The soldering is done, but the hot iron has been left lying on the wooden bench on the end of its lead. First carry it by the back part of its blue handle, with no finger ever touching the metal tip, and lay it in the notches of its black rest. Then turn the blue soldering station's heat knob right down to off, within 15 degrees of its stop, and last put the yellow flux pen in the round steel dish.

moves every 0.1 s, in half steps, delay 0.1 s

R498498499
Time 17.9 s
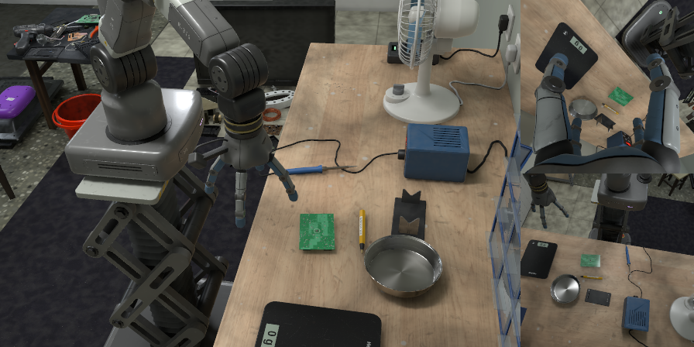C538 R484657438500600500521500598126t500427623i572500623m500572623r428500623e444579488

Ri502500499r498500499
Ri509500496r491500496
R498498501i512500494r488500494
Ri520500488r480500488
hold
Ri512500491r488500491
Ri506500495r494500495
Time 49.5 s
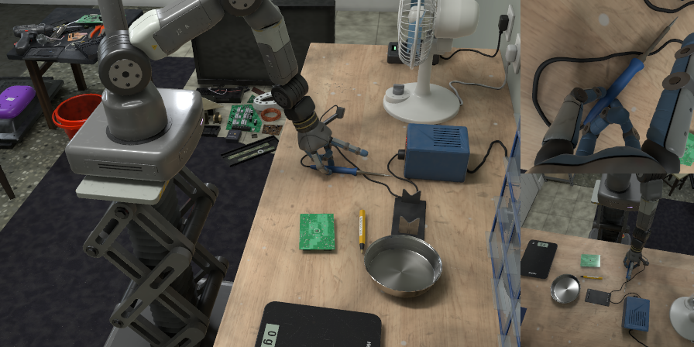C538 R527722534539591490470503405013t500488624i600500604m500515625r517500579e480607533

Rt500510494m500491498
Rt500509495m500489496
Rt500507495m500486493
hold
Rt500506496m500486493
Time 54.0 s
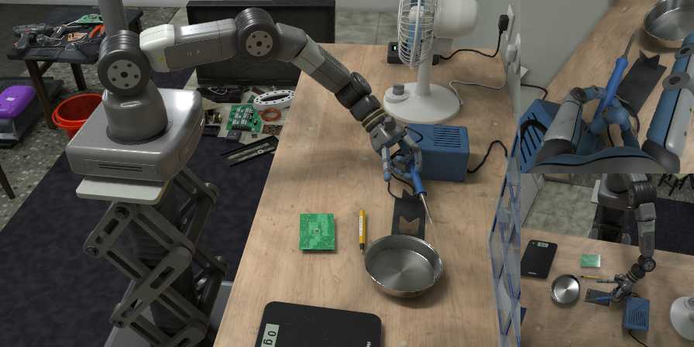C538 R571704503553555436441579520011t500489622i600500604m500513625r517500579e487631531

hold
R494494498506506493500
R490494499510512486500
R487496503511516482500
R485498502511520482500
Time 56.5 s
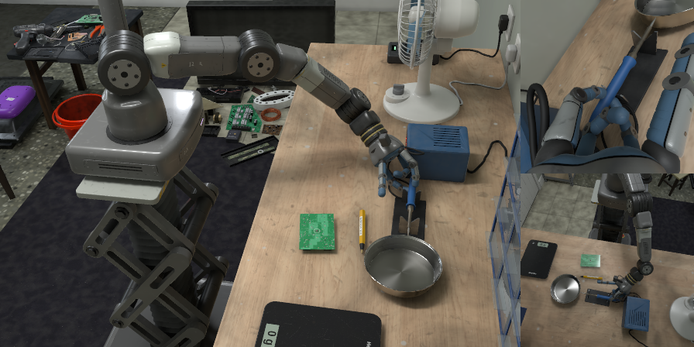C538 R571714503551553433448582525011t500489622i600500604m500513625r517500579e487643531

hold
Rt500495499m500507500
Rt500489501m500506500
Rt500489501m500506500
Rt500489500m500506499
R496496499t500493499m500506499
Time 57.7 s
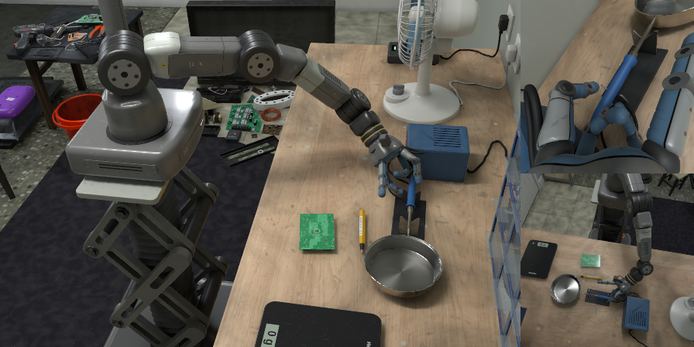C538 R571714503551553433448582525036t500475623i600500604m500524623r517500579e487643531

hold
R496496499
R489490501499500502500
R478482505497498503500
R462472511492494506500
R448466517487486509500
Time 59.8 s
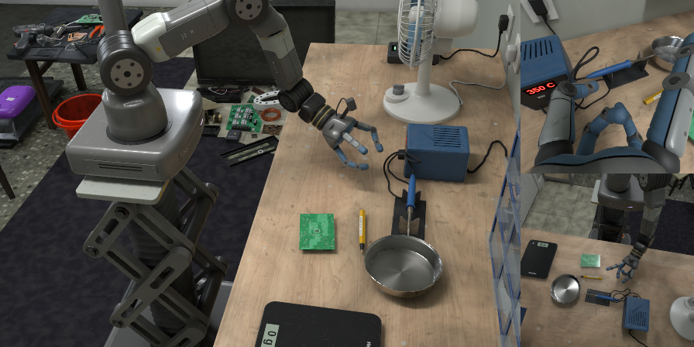C538 R549702517574545451435564460036t500475623i600500604m500525623r517500579e482614538

R514508556500442494500
R519514555506442493500
R526526548511450490500
R533538540511458489500
R533538525509470488500
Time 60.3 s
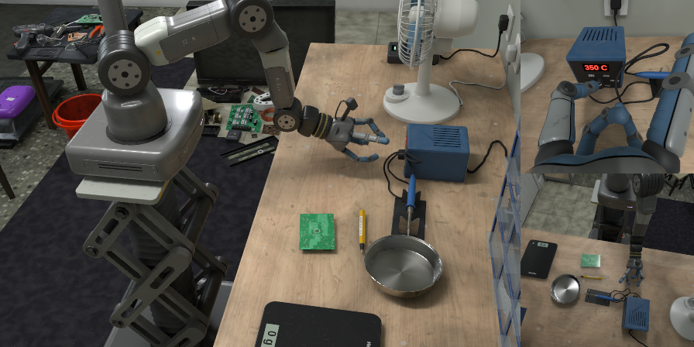C538 R556707532592539494467569436036t500475623i600500604m500525623r517500579e485618533

R530530510509480490500
R518516501506490493500
hold
hold
hold
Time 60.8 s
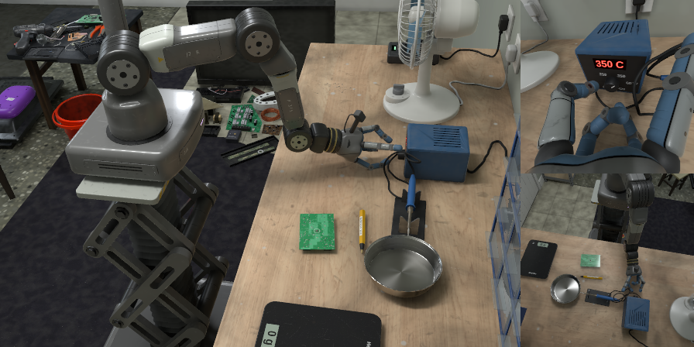C538 R562713535594533507479574436036t500475623i600500604m500525623r517500579e488630528

hold
R502498499
R507500498
R509502496
R509502496
R507502498
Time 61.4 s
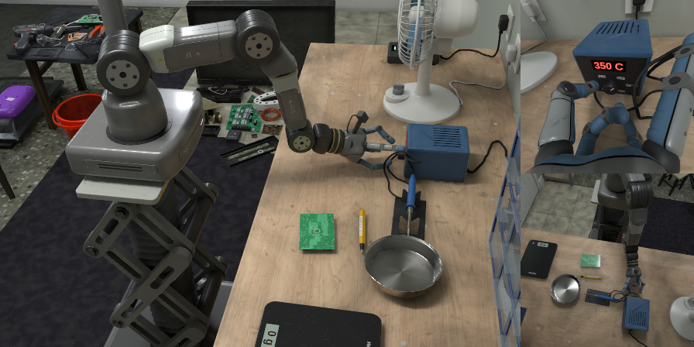C538 R564713535594533507479574436036t500475623i600500604m500525623r517500579e488631528

R507500498
R507500498
R507502498
R509502498
R509502498
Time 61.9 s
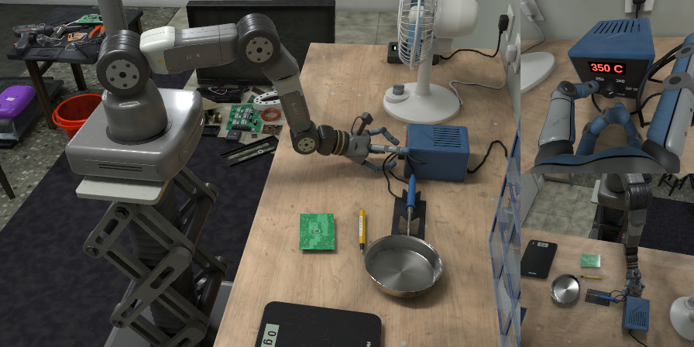C538 R566715534594533507479574436036t500475623i601500604m500525623r517500579e488633527

R509500498
R509500496
R509500496
R509498496
R509496496
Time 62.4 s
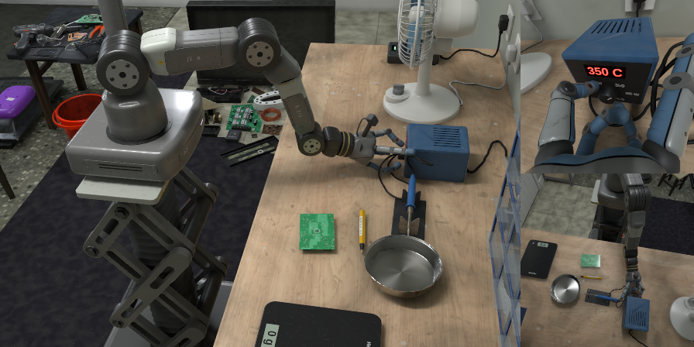C538 R570715534594533507479574436036t500475623i601500604m500525623r517500579e488635527

R507498496
R497498497t500499501
Rt500498502
R498498499t500499501
hold
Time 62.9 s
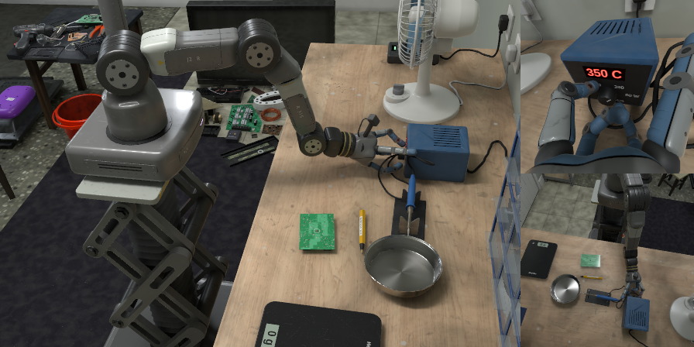C538 R570715534594533507479574436036t500475624i601500604m500525623r517500579e488635527

hold
Rt500500499
Rt500499499
R496498499
R492498500
hold
R498496499t500501501
hold
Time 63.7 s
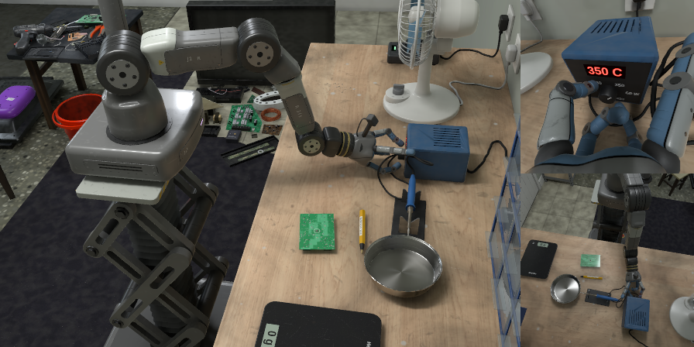C538 R569716534594533507479574436037t500474623i601500604m500525623r517500579e488635527

hold
hold
Rt500510500m500494501
hold
Rm500494501
Rt500504499m500492500
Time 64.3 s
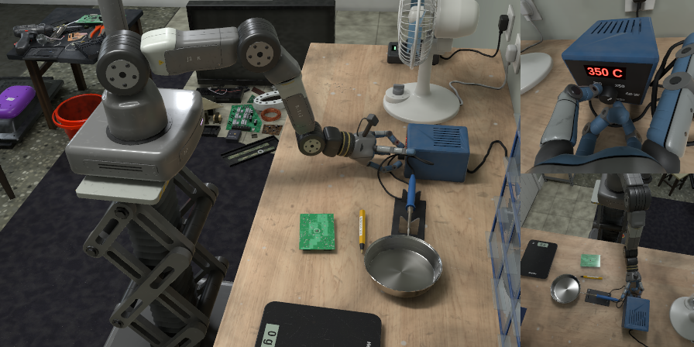C538 R569715534594533507479574436025t500482624i601500604m500521624r517500579e488635527

Rt500506498m500492499
Rt500508497m500491498
Rt500509496m500489497
Rt500511494
hold
Rt500510495m500490496
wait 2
R497498497481500503500
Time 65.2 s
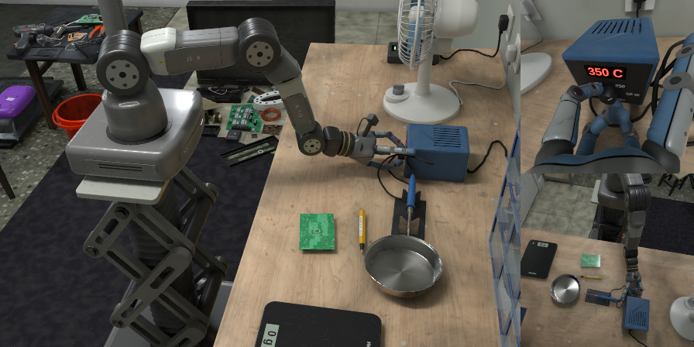C538 R569715534594533507479574436020t500483624i601500604m500517626r517500579e488635527

R497498497459500506500
R498496499444498508500
R498496499433496509500
R498496499429494510500
R498496499429494512500
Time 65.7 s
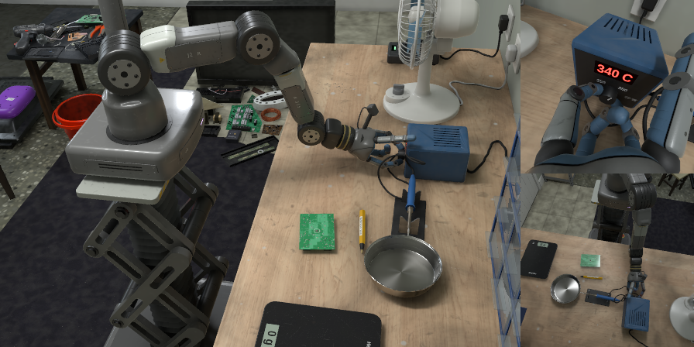C538 R569715534592539494477542412020t500483624i601500604m500516625r517500579e487632532

R498496499430492513500
R498496499430492514500
R498498499430492514500
R498498499429492516500
R498496501429492518500
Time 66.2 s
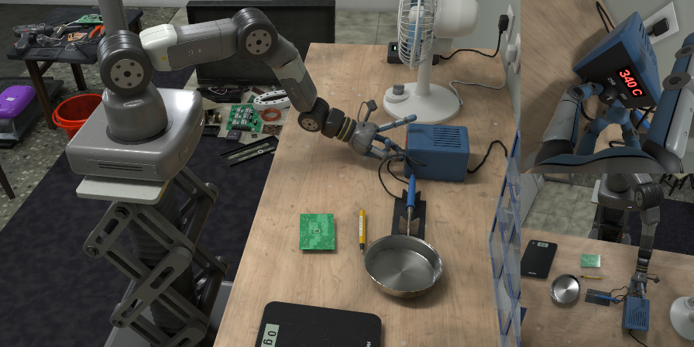C538 R569716534588540474482477404020t500482625i601500604m500516625r517500579e486634539

R498496501431494517500
R498498499443496514500
R498498499460496510500
R498496499478498506500
hold
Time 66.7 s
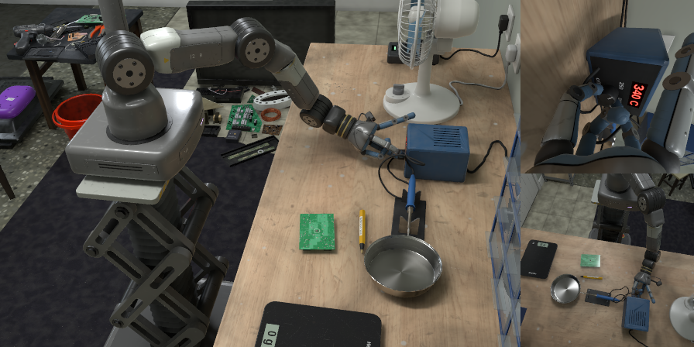C538 R569716535584533457493428431020t500483624i601500604m500516625r517500579e484642544

hold
hold
Rt500489499m500506499
Rt500489500
Rt500489499m500506499
Rt500493498m500507499
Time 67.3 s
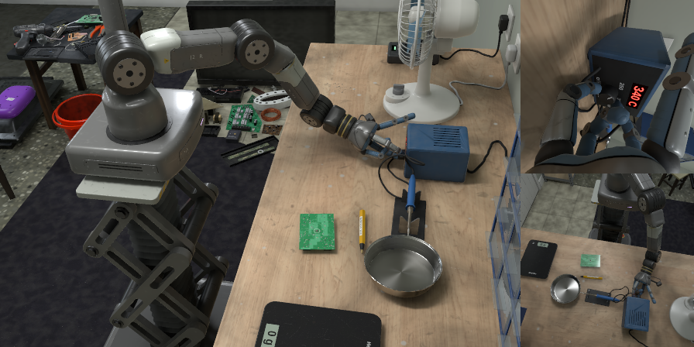C538 R569715535584533456494426434028t500477623i601500604m500518624r517500579e483643544

Rt500501498
Rt500503499
Rt500502501m500501500
hold
hold
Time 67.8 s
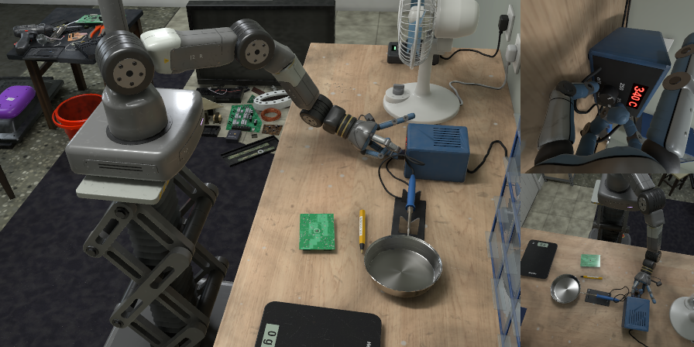C538 R569716535584533456494426434036t500475622i601500604m500525623r517500579e483643544

R498496499522500494500
R500496500547500488500
R499496498567502483500
R499496496578506479500
R497496495584508481500
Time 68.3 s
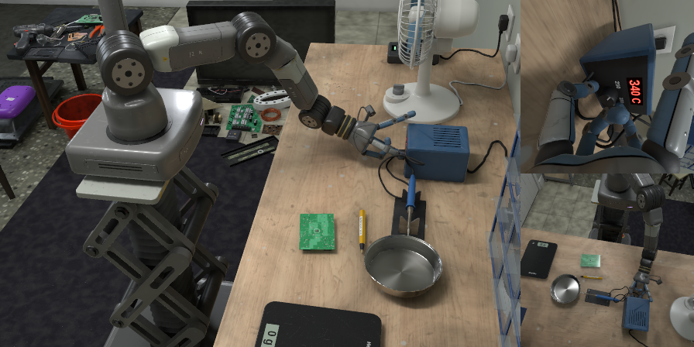C538 R569715535587538469487457411036t500475623i601500604m500525623r517500579e485637542

R497498495585510483500
R497498495585510483500
R497498495587510484500
R497498497587508486500
R497498497584506487500
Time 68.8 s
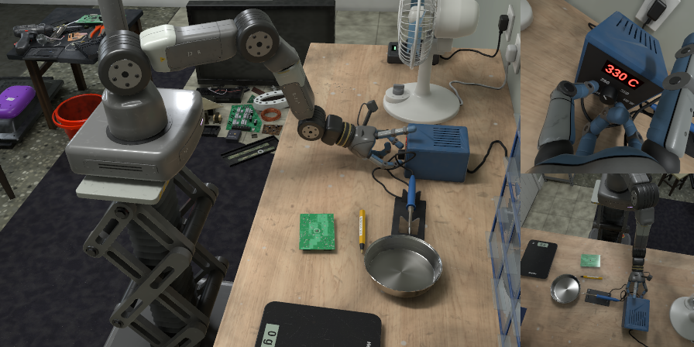C538 R569715535592539493478536409036t500475623i601500604m500524623r517500579e487633533

R497500497569504491500
R499498498549504494500
R499496498528502497500
hold
hold
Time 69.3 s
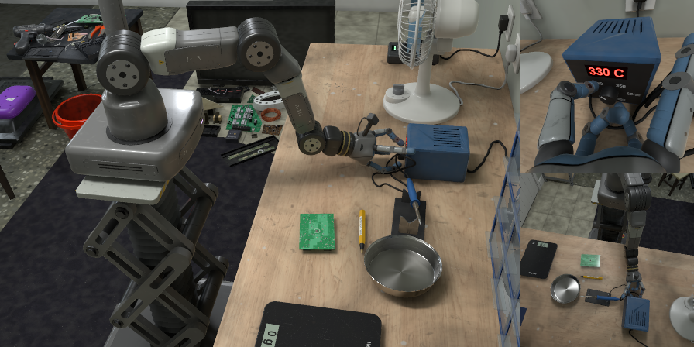C538 R569715534594533507479574436036t500475623i601500604m500524623r517500579e488635527

hold
Rt500510500m500494501
hold
Rm500494501
Rt500504500m500492500
Rt500505500m500492499
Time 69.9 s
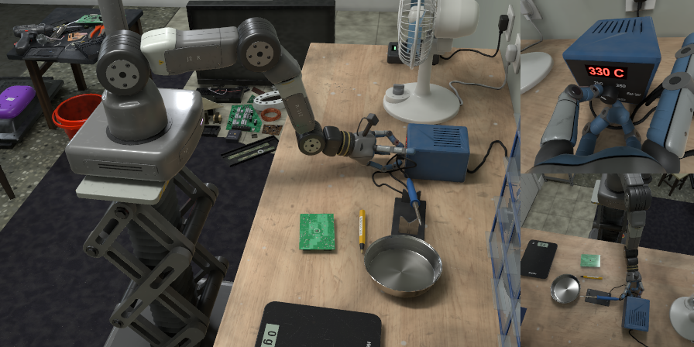C538 R569715534594533507479574436023t500483624i601500604m500519625r517500579e488635527

Rt500507499m500490498
Rt500509497m500489496
Rt500511494
Rt500508495
Rt500506496
Rt500504497
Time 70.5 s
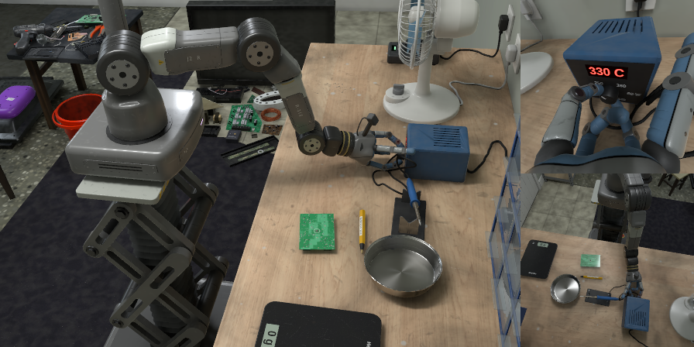C538 R569716535594533507479574436020t500484624i601500604m500517625r517500579e488635527

hold
R498496499498500499500
R498496499484500500500
R500496500464498503500
R499494502447496506500
R499494502434496507500
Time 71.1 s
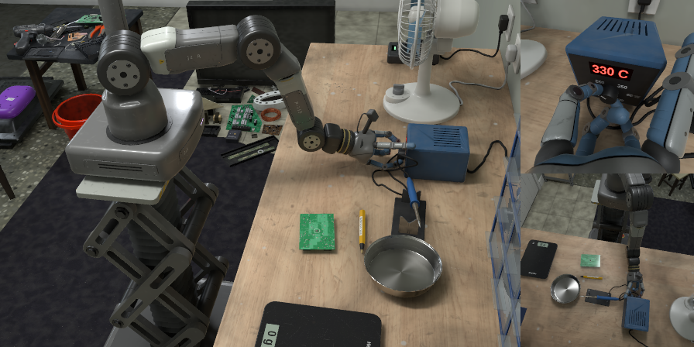C538 R569716534593536501478560423020t500483624i601500604m500516625r517500579e488634529

R499494502429494510500
R499494502429492512500t500507496
R499494502429492512500t500508496
R499494502429492512500t500509495
R499494502429492512500t500509495
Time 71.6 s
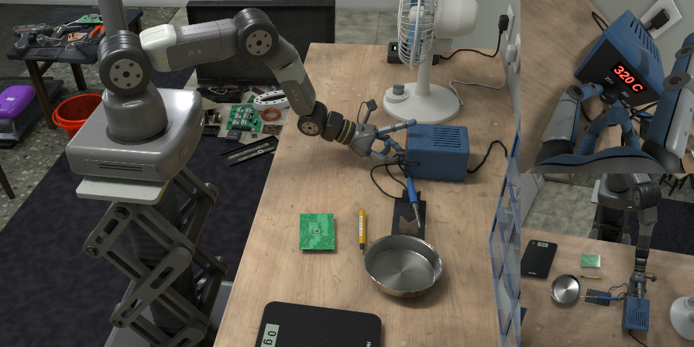C538 R569716535589541481480497402020t500483623i601500604m500517625r517500579e486633536

R499494502430492514500t500510495
R499496504429494516500t500511494
R499496504431494517500
R499496502444494514500
R499496502458496510500
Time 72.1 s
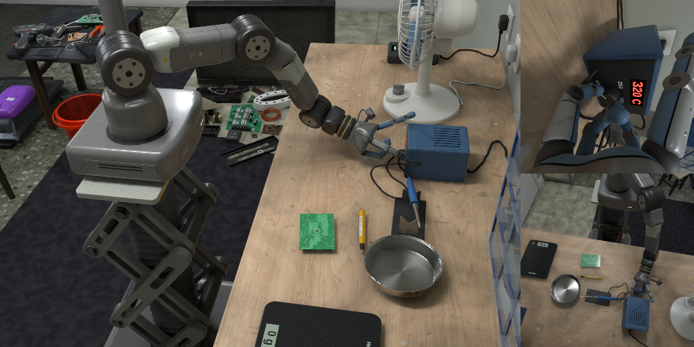C538 R569716535585536461491437423020t500485623i601500604m500518625r517500579e484639543

R499494502478498505500
hold
R499494502498498499500
hold
hold
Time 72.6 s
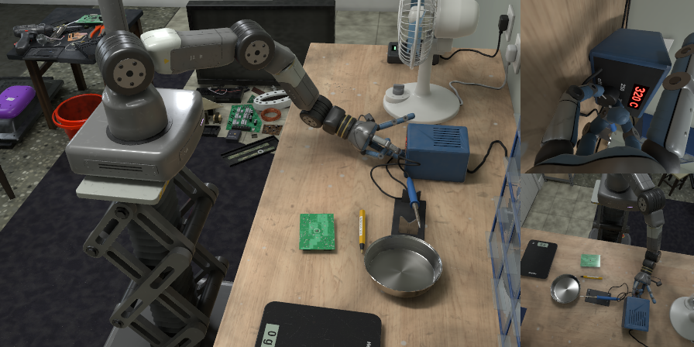C538 R569716535584533457494426433020t500484623i601500604m500518625r517500579e483643545

Rt500493500m500506500
Rt500489500m500506499
Rt500489499m500506499
Rt500489499m500506499
Rt500499498m500504499
Rt500502500m500502499
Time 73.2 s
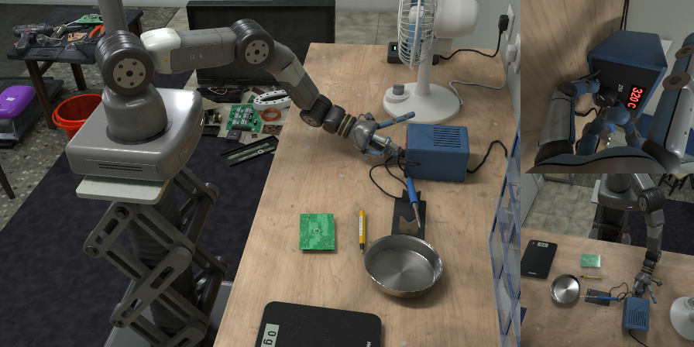C538 R570715535584532457494426433035t500475622i601500604m500523624r517500579e483643545

Rt500502501m500500499
Rt500500502
hold
Rt500500501
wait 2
R479484501502502499500
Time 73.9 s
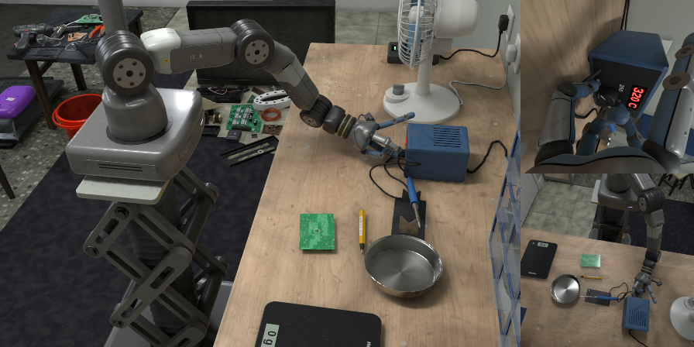C538 R570716535584533457495426433036t500475623i601500604m500525623r517500579e483643545

R458470501509504498500
R440458499524512494500
R434452491540522490500
R444456483552528485500
R459468477557534480500
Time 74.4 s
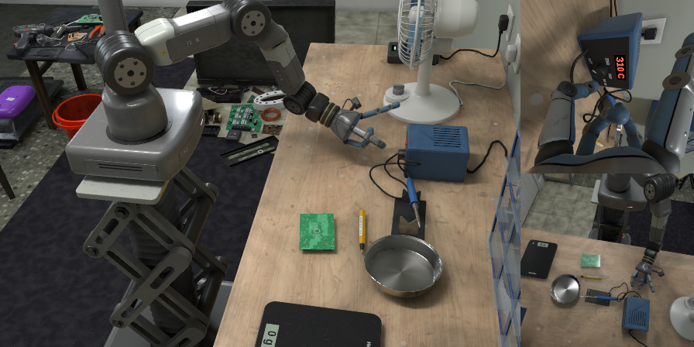C538 R557707535582538456482443419036t500475623i601500604m500525623r517500579e482627547

R470478471558536478500
R477482469556538478500
R482486466552540475500
R485490463551540472500
R486492461549540470500
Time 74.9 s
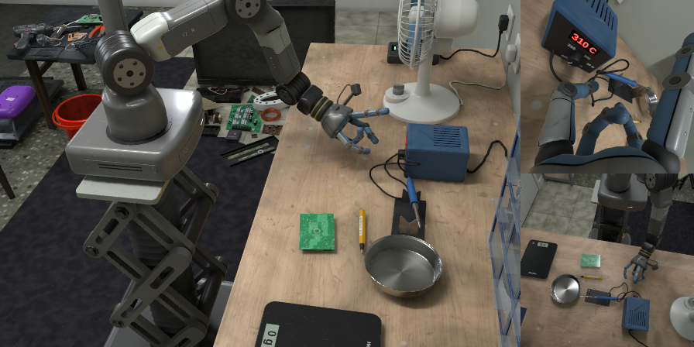C538 R550702527574545450446497416036t500475623i601500604m500525623r517500579e480616545

R488492460548540469500
R490492460548542469500
R492494461546542469500
R493498463539538469500
R495498465534532472500
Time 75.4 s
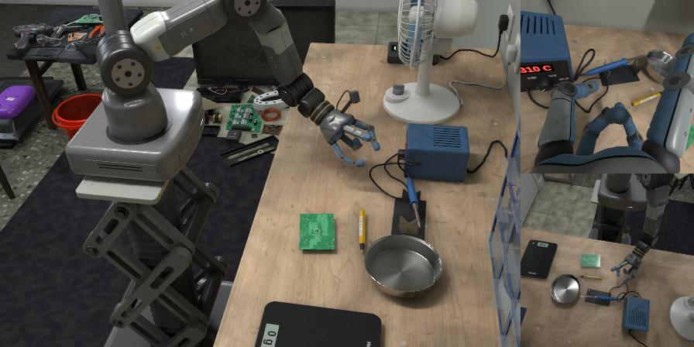C538 R547701516567547443426547452036t500475623i601500604m500525623r517500579e481613540

R495496474527526478500
R495496480519518484500
R497498489509510490500
hold
hold
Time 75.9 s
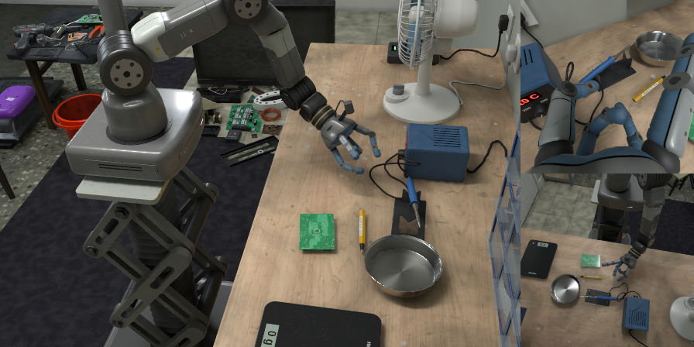C538 R546701511565547440429566475036t500475623i601500604m500525623r517500579e482613537

hold
R512504495509496498500
R527514491518492494500
R540522484525490490500
R546526481530490489500
R546524483530490489500
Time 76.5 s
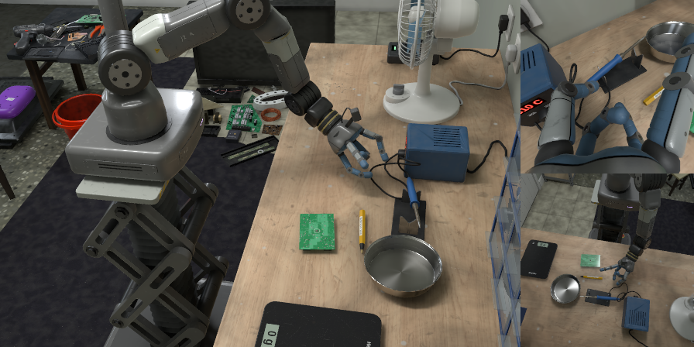C538 R552705509569551449433571480036t500475623i601500604m500525623r517500579e484615532

R541522486527490491500
R530516489520492493500
R519510491514494493500
R509504496507496496500
R501500498
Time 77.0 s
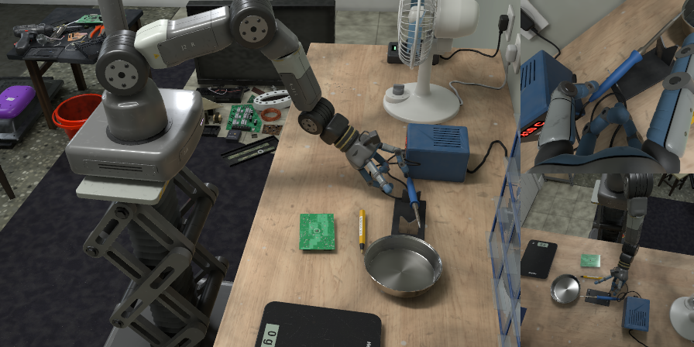C538 R563711506577555466440579491036t500475623i601500604m500525623r517500579e487620523

hold
hold
R510504492
R522512487
R522514487502500501500
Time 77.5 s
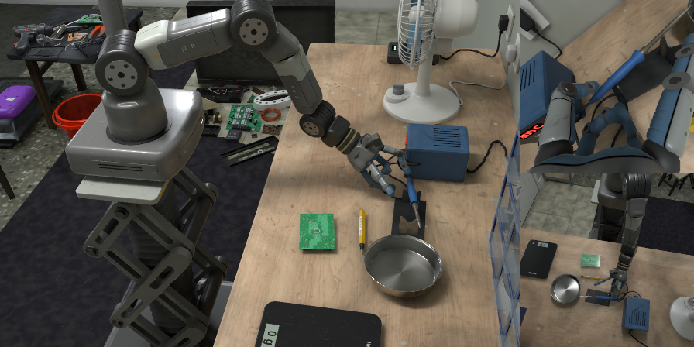C538 R564711506577554467440580492036t500475623i601500604m500525623r517500579e487621523

R520512489
R515510491
R510506492
hold
hold
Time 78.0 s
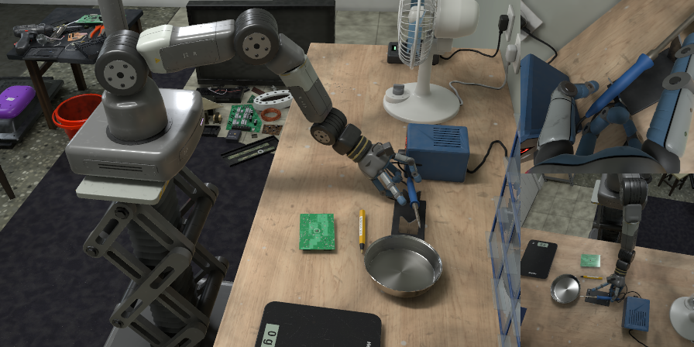C538 R570715503577555467440579492036t500475623i601500604m500524623r517500579e488627521

hold
Rt500503500m500496500
Rt500510501m500494501
Rt500510501m500494501
Rt500512500m500494501
Rm500494500
Rt500505499m500493500
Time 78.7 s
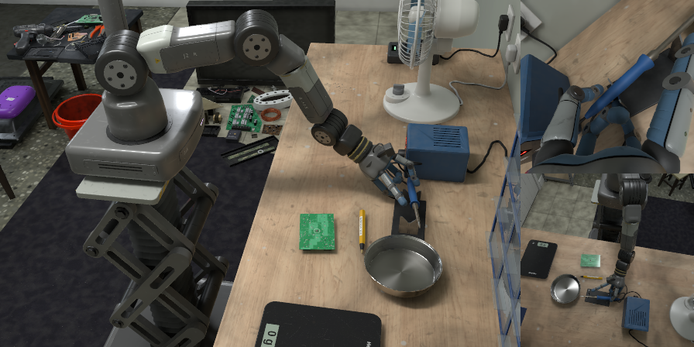C538 R570715503577555467440579492019t500485624i601500604m500518624r517500579e488628521

Rt500505498m500494499
Rt500506497m500494499
Rt500509495m500491497
Rt500508495m500490496
Rt500507496m500489496
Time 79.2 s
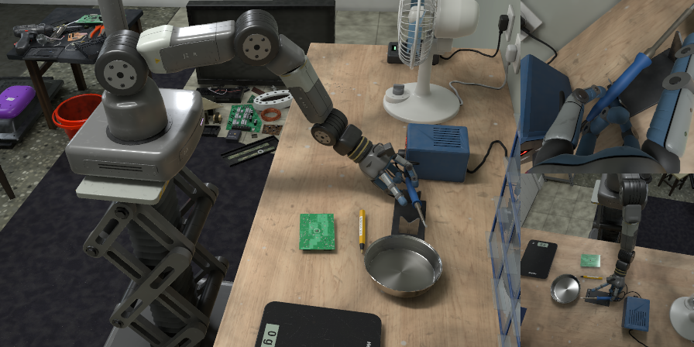C538 R570715503577555467440580492011t500489624i601500604m500514625r517500579e488628521

Rt500506496m500487494
Rm500486493
Rt500506496
hold
hold
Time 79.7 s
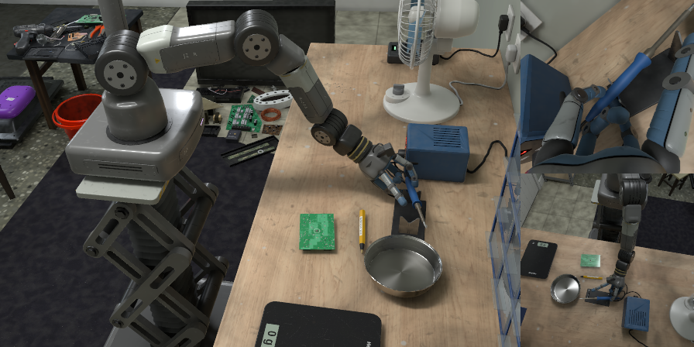C538 R570715503577555467440580492011t500488623i601500604m500512624r517500579e488628521

R502496501501510498500
R502496501501518498500
R502496501504522499500
R502496499511522499500
R501494498519516497500
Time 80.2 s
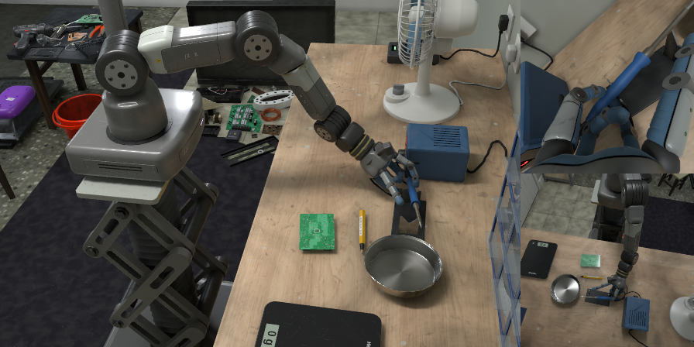C538 R570715503573555460440580500011t500488623i601500604m500512624r517500579e488629523

R499492498524510496500
R499492496522506495500
R499494498520502495500
R497494497513500497500
R497496497
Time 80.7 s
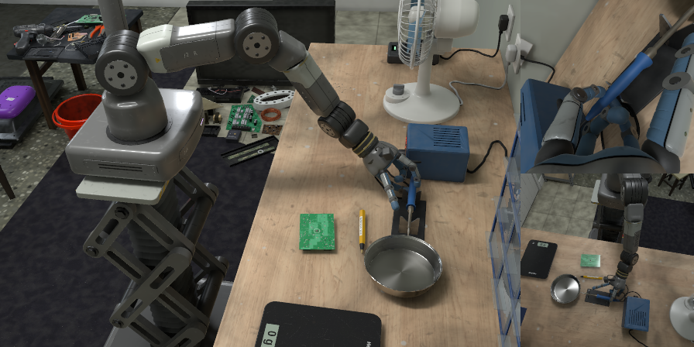C538 R571714503572560464444580521011t500488623i601500604m500512624r517500579e488627522

hold
hold
hold
Rt500491499m500506500
Rt500489501
Rt500489501
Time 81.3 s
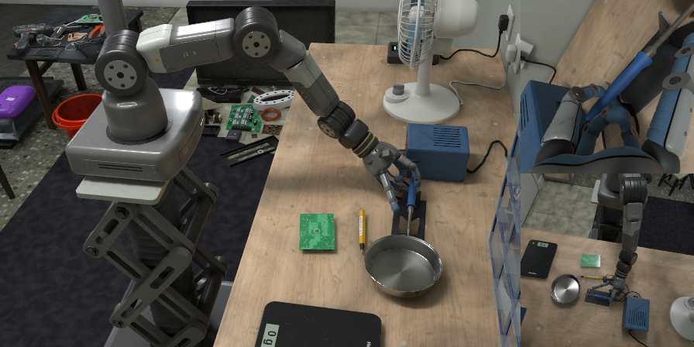C538 R571714503572560466444580523015t500485623i601500604m500513624r517500579e488626521

Rt500489499m500506499
Rt500492499m500506499
Rt500499498m500507500
Rt500504498m500506500
Rt500503500
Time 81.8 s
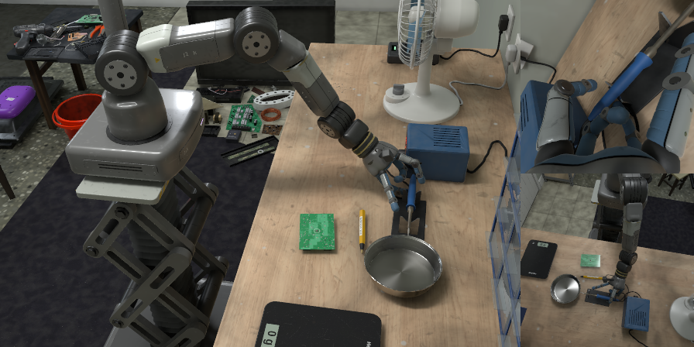C538 R571714503572560466444580523036t500473622i601500604m500522623r517500579e488626521

hold
Rt500499502
Rt500500501
hold
R496496499
R485486502
R470474504498498499500
R447458505492490508500
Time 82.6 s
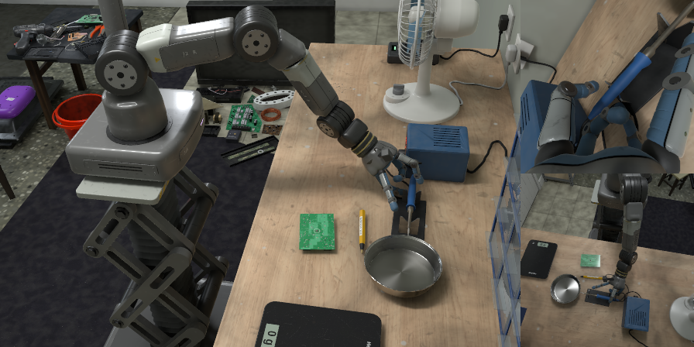C538 R570713503572561465444580523036t500475623i601500604m500525623r517500579e488625521

R430446500485478519500
R437454489476462529500
R453470483469450537500
R464480480465444538500
R468482479465440538500
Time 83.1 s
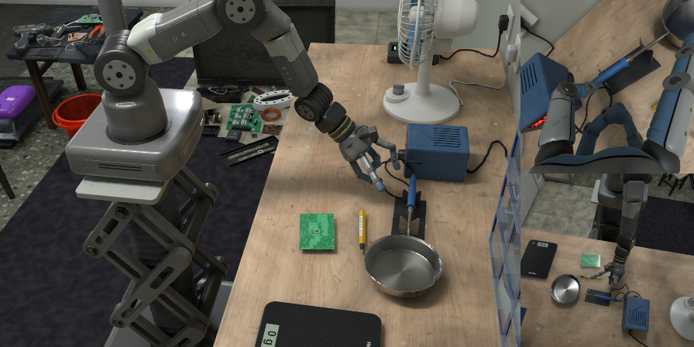C538 R554703502566571474425565485036t500475623i601500604m500525623r517500579e481604517

R473484478468438535500
R475488477469436531500
R477492477470436527500
R481494478473438524500
R488494482479452517500
